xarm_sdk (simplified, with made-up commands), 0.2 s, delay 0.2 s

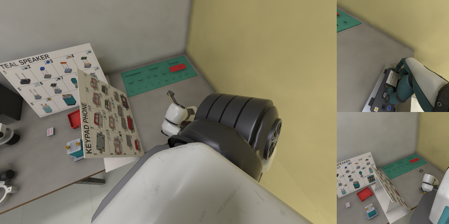R 180 -392 24, 19 -7 -98, -46 -89 -2, 32, tips 16 15 108, 16 78 108, 7 44 64, -10 42 57, -22 41 52. Base. Head -50 60. Camera 32 -55 684, 32 -38 -87, -76 -64 0
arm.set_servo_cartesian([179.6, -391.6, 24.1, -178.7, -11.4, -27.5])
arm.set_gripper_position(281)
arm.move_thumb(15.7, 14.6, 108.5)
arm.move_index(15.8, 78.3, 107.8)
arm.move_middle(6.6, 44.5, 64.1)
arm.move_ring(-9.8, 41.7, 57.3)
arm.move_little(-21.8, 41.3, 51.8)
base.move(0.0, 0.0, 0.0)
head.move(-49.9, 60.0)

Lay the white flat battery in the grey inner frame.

arm.set_servo_cartesian([179.7, -391.6, 24.3, -178.7, -11.4, -27.5])
arm.set_gripper_position(258)
arm.move_thumb(16.2, 15.6, 108.0)
arm.move_index(15.8, 76.8, 107.8)
arm.move_middle(6.6, 44.6, 64.1)
arm.move_ring(-9.9, 41.9, 57.2)
arm.move_little(-21.2, 40.5, 52.3)
head.move(-49.9, 59.9)
